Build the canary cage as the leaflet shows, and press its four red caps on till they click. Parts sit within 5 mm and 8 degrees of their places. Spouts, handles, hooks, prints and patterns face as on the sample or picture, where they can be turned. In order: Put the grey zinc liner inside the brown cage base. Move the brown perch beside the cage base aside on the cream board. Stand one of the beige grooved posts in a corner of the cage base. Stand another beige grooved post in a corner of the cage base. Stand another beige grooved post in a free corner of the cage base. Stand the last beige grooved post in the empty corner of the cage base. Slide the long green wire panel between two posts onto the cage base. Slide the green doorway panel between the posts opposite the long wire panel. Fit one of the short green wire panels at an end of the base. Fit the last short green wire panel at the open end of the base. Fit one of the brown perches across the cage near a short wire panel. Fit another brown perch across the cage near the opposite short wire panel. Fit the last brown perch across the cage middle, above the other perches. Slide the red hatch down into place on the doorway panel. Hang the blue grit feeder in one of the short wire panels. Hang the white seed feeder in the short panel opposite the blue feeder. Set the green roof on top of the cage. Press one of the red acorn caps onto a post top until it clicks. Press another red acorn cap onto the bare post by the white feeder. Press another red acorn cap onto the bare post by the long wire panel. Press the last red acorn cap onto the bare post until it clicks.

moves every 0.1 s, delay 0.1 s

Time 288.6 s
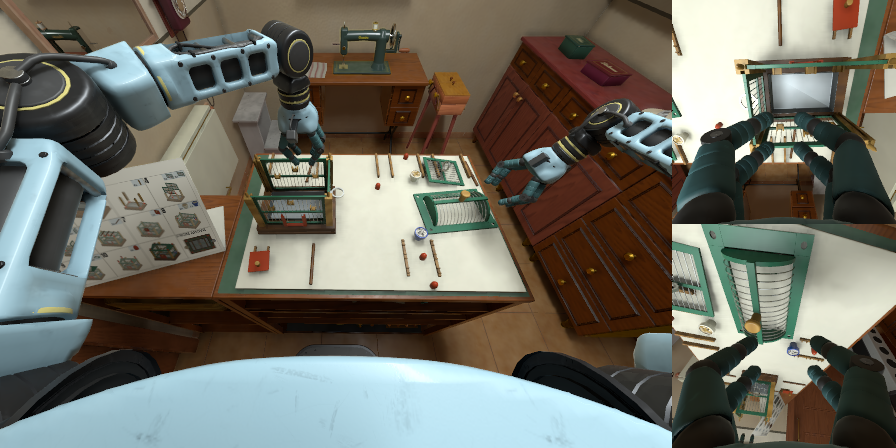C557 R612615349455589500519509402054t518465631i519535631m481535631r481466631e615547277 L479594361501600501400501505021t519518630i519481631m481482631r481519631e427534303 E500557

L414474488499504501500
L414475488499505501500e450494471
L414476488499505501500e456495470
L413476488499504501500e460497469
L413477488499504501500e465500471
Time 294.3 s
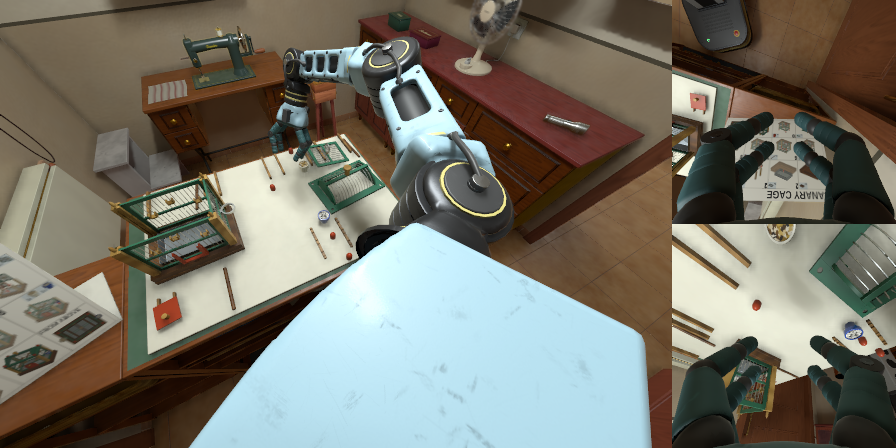C557 R466615390475589462592509461054t518465631i519535631m481535631r481466631e527548353 L342570208500600500429500430021t519518630i519481631m481482631r481519631e403532163 E444557

B498496512
hold
hold
hold
hold
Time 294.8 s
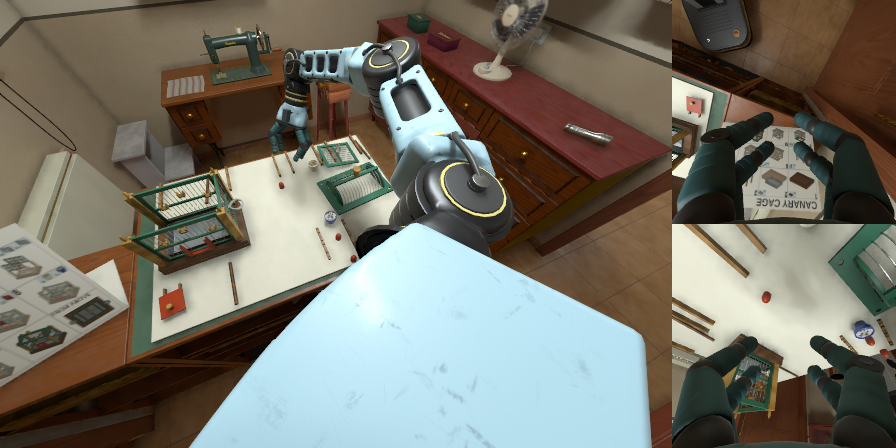C557 R466615390475589462592509461054t518465631i519535631m481535631r481466631e528548353 L342570208500600500429500430021t519518630i519481631m481482631r481519631e403532163 E444557

hold
hold
hold
hold
R507501505502507499500
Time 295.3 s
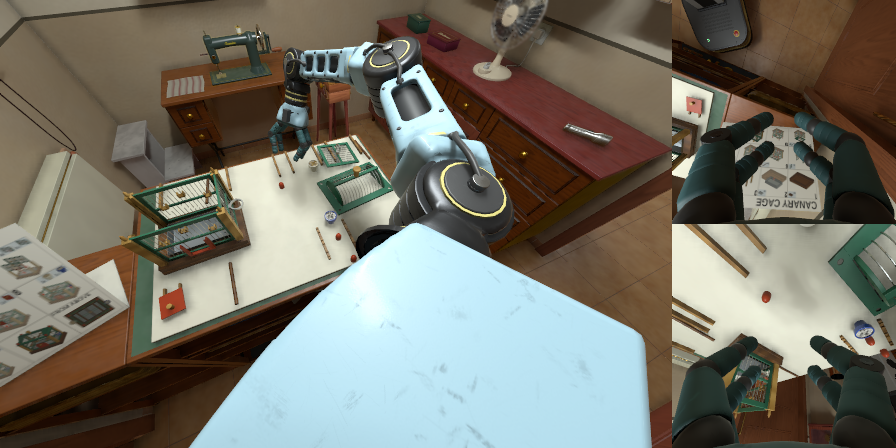C557 R466615390475589462592509461054t518465631i519535631m481535631r481466631e528548353 L342570208500600500429500430021t519518630i519481631m481482631r481519631e403532163 E444557

R515505512504515498500
R526516523507524496500
R535527530510530496500
R543533537512534496500
R548534542514535497500
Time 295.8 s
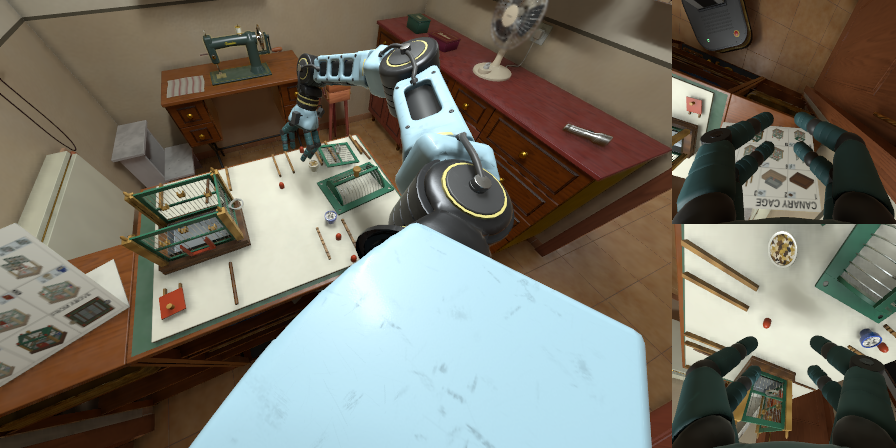C557 R474621397471593476579510440054t518465631i519535631m481535631r481465631e535548353 L342570208500600500429500430021t519518630i519481631m481482631r481519631e403532163 E444557

R551530545516535498500
R554526547517533499500e531511493
R553520547518531500500e528511493
R550516546517527500500
R540513538514521500500
